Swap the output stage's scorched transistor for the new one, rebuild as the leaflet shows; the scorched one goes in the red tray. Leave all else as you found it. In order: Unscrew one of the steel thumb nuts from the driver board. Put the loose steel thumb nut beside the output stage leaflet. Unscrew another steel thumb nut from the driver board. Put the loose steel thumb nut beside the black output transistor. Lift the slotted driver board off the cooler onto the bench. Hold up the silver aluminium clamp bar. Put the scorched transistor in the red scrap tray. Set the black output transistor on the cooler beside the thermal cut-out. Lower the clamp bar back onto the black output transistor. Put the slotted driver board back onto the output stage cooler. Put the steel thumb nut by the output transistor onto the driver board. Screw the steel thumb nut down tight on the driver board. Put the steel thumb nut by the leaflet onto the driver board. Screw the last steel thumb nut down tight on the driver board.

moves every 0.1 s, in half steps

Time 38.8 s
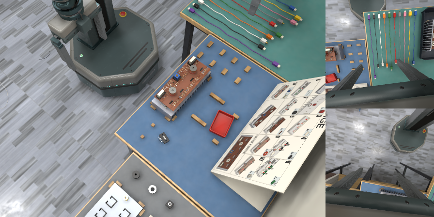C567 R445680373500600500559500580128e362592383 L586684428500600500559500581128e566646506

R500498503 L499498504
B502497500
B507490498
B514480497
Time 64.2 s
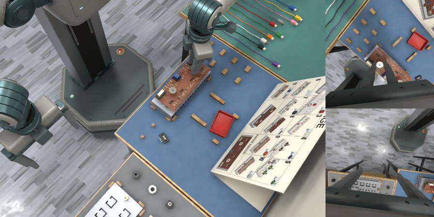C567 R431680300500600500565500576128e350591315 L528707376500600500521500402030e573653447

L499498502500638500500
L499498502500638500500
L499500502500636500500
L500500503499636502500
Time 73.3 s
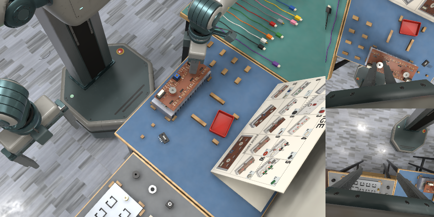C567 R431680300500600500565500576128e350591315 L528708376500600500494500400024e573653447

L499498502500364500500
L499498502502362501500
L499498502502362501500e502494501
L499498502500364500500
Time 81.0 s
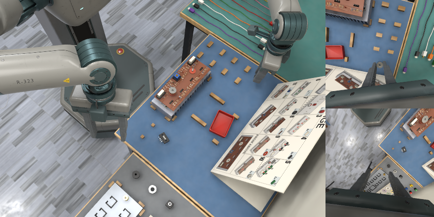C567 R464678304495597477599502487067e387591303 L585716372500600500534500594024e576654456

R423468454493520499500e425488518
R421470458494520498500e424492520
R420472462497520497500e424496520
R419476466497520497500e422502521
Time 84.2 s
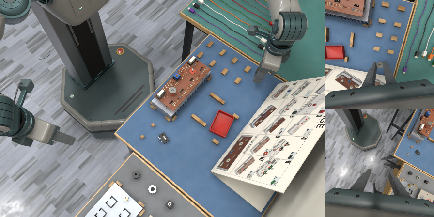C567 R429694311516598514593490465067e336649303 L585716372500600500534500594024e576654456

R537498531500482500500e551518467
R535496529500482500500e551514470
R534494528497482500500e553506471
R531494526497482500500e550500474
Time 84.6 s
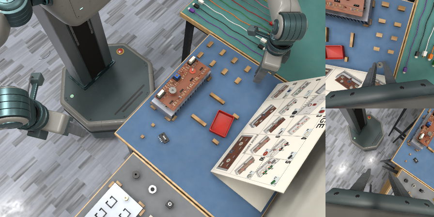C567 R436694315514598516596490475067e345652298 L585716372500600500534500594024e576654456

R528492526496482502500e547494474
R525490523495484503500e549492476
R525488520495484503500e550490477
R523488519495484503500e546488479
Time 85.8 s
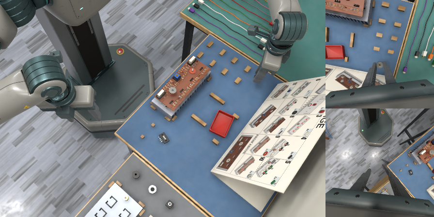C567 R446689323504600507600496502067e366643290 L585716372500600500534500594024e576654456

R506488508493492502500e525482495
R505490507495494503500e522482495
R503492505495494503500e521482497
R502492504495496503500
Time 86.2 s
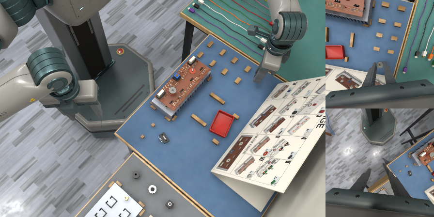C567 R447688324502600503600498507067e370639289 L585716372500600500534500594024e576654456

R502492504495496503500
R502492504496496502500
R502494504
R500494503497498500500e506490499
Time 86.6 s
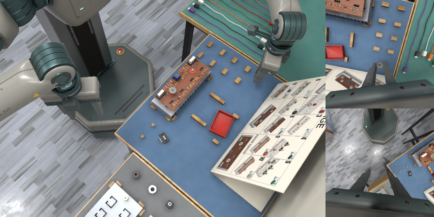C567 R447687324500600501600500509067e372638289 L585716372500600500534500594024e576654456

R500496503
hold
hold
hold
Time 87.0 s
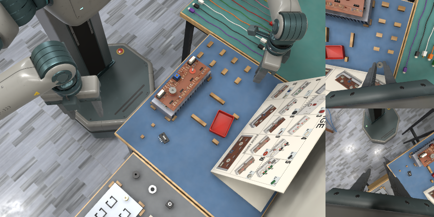C567 R448686324500600500600500510067e372637289 L585716372500600500534500594024e576654456

R518502513
R540508523
R573516537
R597522549500500500503
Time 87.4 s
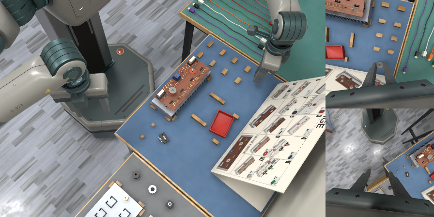C567 R452687326500600500600500510067e381636288 L585716372500600500534500594024e576654456

R613524558
R618526562500500500492
R619526563e652498512
R619526563500502497493 L499498502
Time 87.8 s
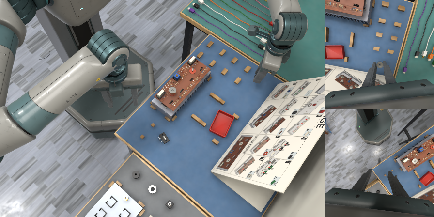C567 R475693337499600500600501509062e408636287 L585716372500600500534500594024e576654456

R619526563500502497500 L499510502
R621526561500502497495 L499526502
R618528559 L499538502
R610526555500500497483 L499540502
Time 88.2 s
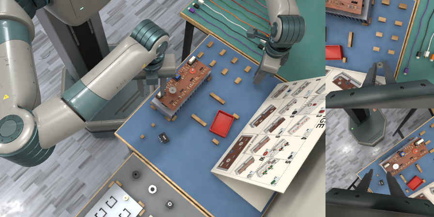C567 R496698348499600500600501508051e433637293 L586720372500600500534500594024e576656456

R588520547 L497534503
R563512534500500497500 L496524502
R534506518 L496512502
L497504500
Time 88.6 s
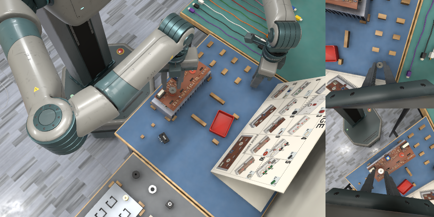C567 R509701355499600500600501508034e446639299 L585725372500600500534500594024e576659456

hold
hold
hold
hold
R499498502
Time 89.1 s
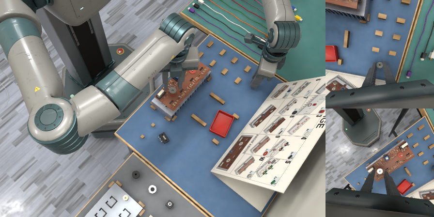C567 R510701355500600500600500508034e446639299 L585725372500600500534500594024e576659456

L497500500500500500514
L497500500500500500512
hold
hold
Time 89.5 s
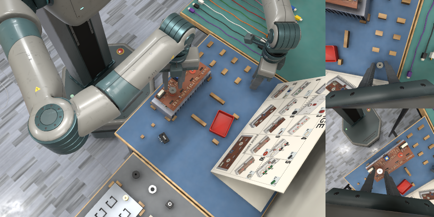C567 R510701355500600500600500508034e446639299 L585725372499600500534500594036e575659456

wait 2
L499474502
R500502500 L499450502
R498514499 L499418502e502452494
R498526499e501518498 L499402502
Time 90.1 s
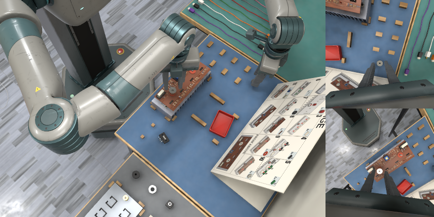C567 R510702355500600500600500508034e446639299 L585719372500600500534500594036e576655456

R497534497e503520500 L497406500e502450491
R498532499e500514500 L497426500
R497524500e498514499 L497458500
R500510500e500508500
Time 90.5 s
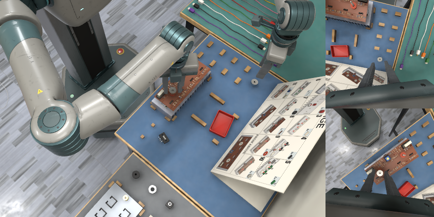C567 R510708355500600500600500508034e446642299 L585705372500600500534500594036e576649456

Re503504500
L497498503
hold
R497500500500500500466
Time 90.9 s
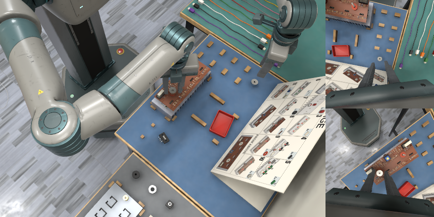C567 R510708355500600500600500508034e446642299 L585704372499600500534500594036e576647456

hold
hold
hold
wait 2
R499498502500456500500
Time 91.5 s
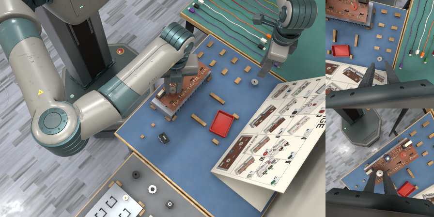C567 R510708355500600500600500508024e446642299 L586704372499600500534500594036e576647456

R499498502500410500500
R499498502500376500500
R497498500500368500500
R497498500500366500500e500502500
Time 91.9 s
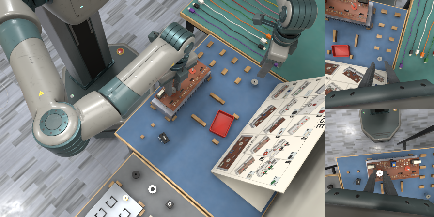C567 R510708355500600500581500558024e446644299 L586704372499600500534500594036e576647456

R497498500500366500500
R497498500500366500500
R497498500500366500500
R497498500500366500500
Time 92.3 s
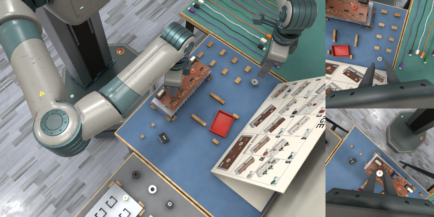C567 R510708355500600500502500600024e446644299 L586704372499600500534500594036e576647456

R497498500500366500500
R497498500500368500500e498500499
R497498500500368500500
R497498500500366500500
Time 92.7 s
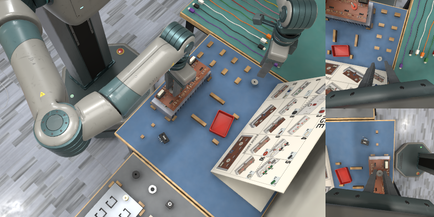C567 R510708355500600500435500576024e446645299 L586704372499600500534500594036e576647456

R497498500500366500500
R497498500500366500500
R497498500502368501500
R497498500502368501500e501504498
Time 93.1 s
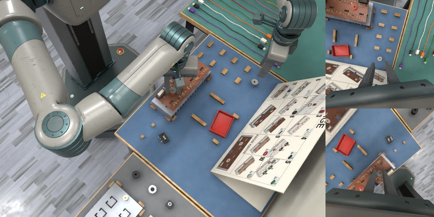C567 R510708355500600500400500493024e446646299 L586704372499600500534500594036e576647456

R497498500500366500500
R497498500500366500500
R497498500500366500500
R497498500500368500500
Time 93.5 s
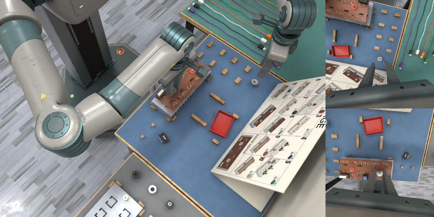C567 R510708355500600500430500429024e446647299 L586704372499600500534500594036e576646456

R497498500500368500500e503500500
R497498500500366500500
R499498502500366500500
R499498502500370500500
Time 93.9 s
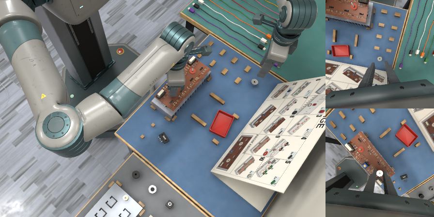C567 R510708355500600500515500401024e447647299 L586704372499600500534500594036e576647456

R499498502500406500500
R497498500500448500515
R497498500500482500507
hold
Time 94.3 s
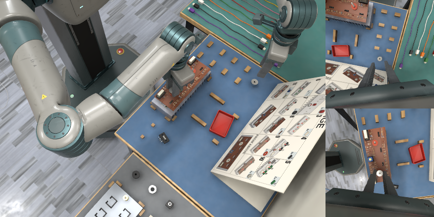C567 R510708355500600500554500416024e447647299 L586704372499600500534500594036e576647456

hold
hold
hold
R499498502500506500500
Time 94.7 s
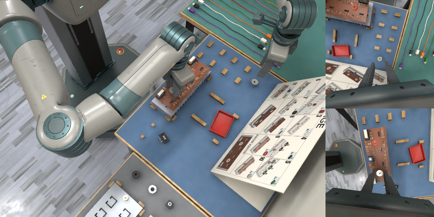C567 R510708355500600500555500416031e447647299 L586704372499600500534500594036e576647456

R499496502500542500500
R499494502500588500500e501494498
R499494502500622500500
R499496502500636500500
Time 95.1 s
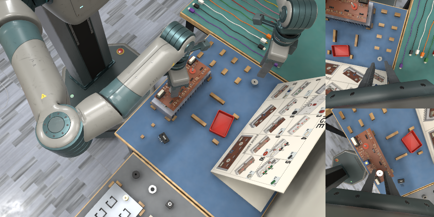C567 R510708355499600500514500401031e447646299 L586704372499600500534500594036e576647456

R497498500500638500500
R497498500500638500500e498498499
R497498500500638500500
R499498502500638500500
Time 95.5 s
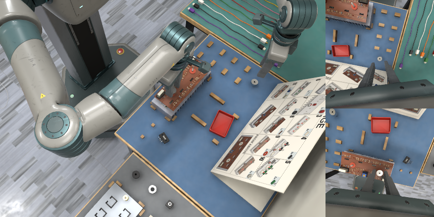C567 R510707355500600501434500424031e446646299 L586704372499600500534500594036e576646456

R499498502500638500500e502496501 Le499504494
R499498502499638502500
R497498500499638502500
R499498502499638502500
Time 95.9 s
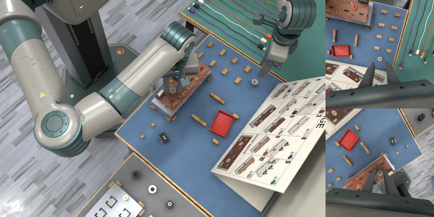C567 R510707355499600500400499500031e446645299 L586704372499600500534500594036e576647456

R499498502498638499500e500494500
R499498502498638499500
R497498500500638500500
R497498500500638500500
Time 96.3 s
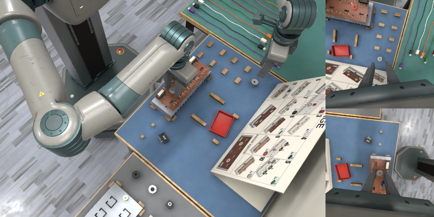C567 R510707355500600500435500576031e446644299 L586704372499600500534500594036e576647456

R497500500500638500500e502496501
R499500502500638500500
R499498502500638500500
R499498502500638500500
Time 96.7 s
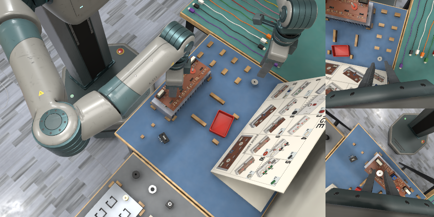C567 R510708355500600500515500599031e446643299 L586704372499600500534500594036e576646456

R497498500500638500500e502496501
R497498500500638500500
R499498502500638500500
R499500502500638500500e500496500
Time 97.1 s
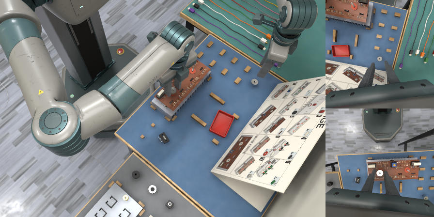C567 R510708355500600500584500554031e446642299 L585704372499600500534500594036e576646456

R499502502500636500500
R497502500500630500500
R497500500500594500500
R497500500500552500469
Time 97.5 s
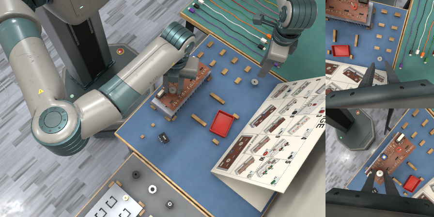C567 R510708355499600500598501479031e446642299 L586704372499600500534500594036e576647456

hold
hold
hold
hold
hold
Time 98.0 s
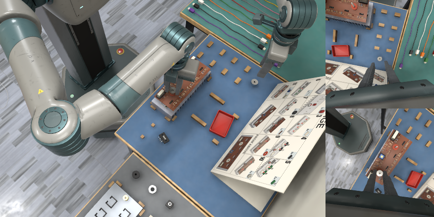C567 R510708355499600500596501471024e446642299 L586704372499600500534500594036e576647456

R499498502501452498500
R499498502501404498500e500502500
R499498502501372498500
R499498502500364500500
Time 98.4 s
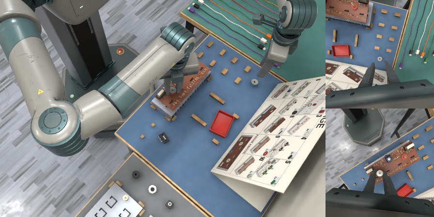C567 R510708355499600500596501527024e446642299 L585704372499600500534500594036e576646456

R499498502500362500500
R499498502501362498500
R499498502501362498500e500506500
R497498500501362498500
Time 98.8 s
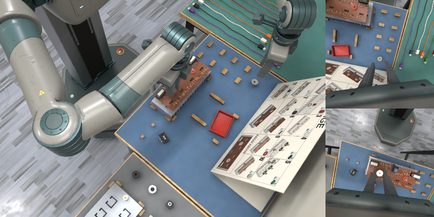C567 R510708355499600500542500591024e446643299 L586704372499600500534500594036e576646456

R497498500501362498500
R497498500501362498500
R497498500500362500500
R497498500500362500500e500502500
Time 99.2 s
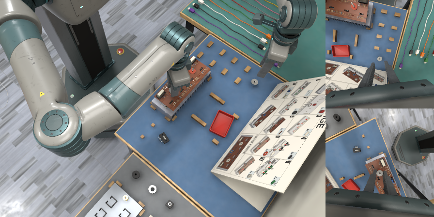C567 R510708355500600500459500591024e446644299 L586704372499600500534500594036e576647456

R497498500500362500500
R497498500500360500500
R497498500500360500500
R497498500500362500500
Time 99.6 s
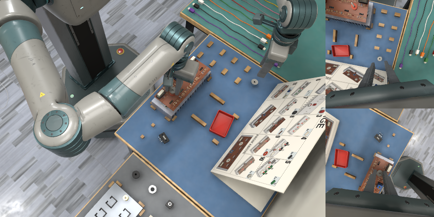C567 R510708355500600500404500528024e446645299 L586704372499600500534500594036e576647456

R497498500500362500500e503506500
R497498500500362500500
R498498499500362500500
R497498500500362500500
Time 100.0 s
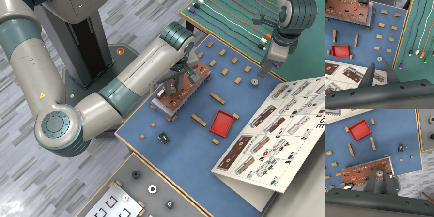C567 R510708355500600500416500446024e446646299 L585704372499600500534500594036e576646456

R497498500500362500500
R499498502500362500500e503502500
R499498502500360500500
R499498502500362500500
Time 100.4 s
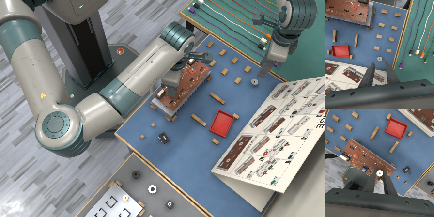C567 R510708355500600500486500401024e446646299 L585704372499600500534500594036e576646456

R499498502500364500500
R499498502500372500500
R499498502500410500500e501500498
R499498502500452500515
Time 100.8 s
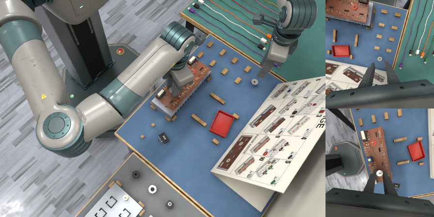C567 R510708355500600500552500415024e447647299 L585704372499600500534500594036e576646456

R499500502500484500507
hold
hold
R497498500501508498500
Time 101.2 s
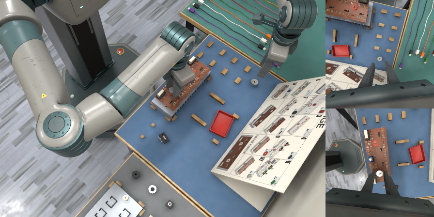C567 R510708355499600500555500416031e447647299 L586704372499600500534500594036e576647456

R497494500500548500500
R497492500500592500500
R499494502500624500500
R499496502500636500500e500498500
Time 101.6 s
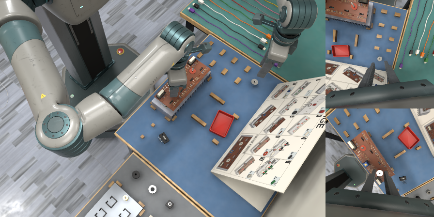C567 R510707355500600500502500400031e447646299 L586704372499600500534500594036e576647456

R497498500500638500500
R497498500500638500500
R497500500500638500500e500494500 Le499504494
R499500502500638500500
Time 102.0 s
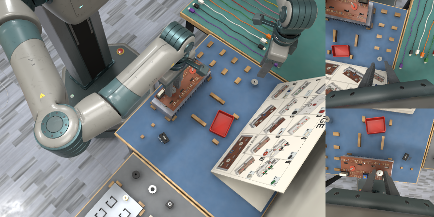C567 R510708355500600500426500433031e446646299 L585704372499600500534500594036e576646456

R499498502499638502500
R499498502499638502500
R499498502499638502500
R499498502500638500500e502496501
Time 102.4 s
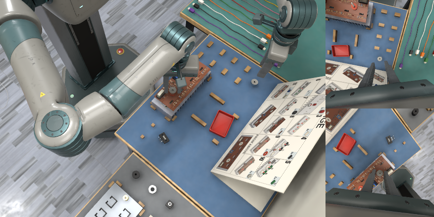C567 R510708355499600500401499512031e446645299 L586704372499600500534500594036e576646456

R499498502500638500500
R497498500498638499500
R497500500499638502500e500494500
R497498500500638500500
